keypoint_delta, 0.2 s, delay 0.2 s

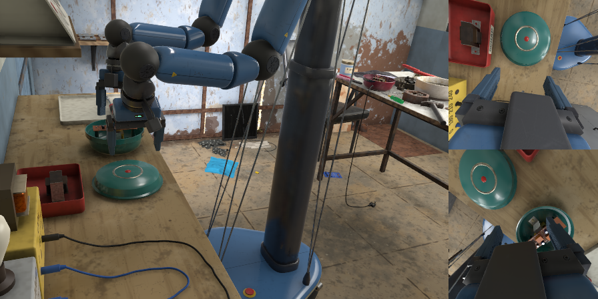R -278 408 1098, 0 98 -20, -96 6 29, 94. L -176 390 846, -11 95 30, 93 -1 37, 94. Base. Camera 1350, 3 41 91, 100 -8 0

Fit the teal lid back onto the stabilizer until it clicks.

R507486462523500549527487406 L500499499500502496500501496 B500500500
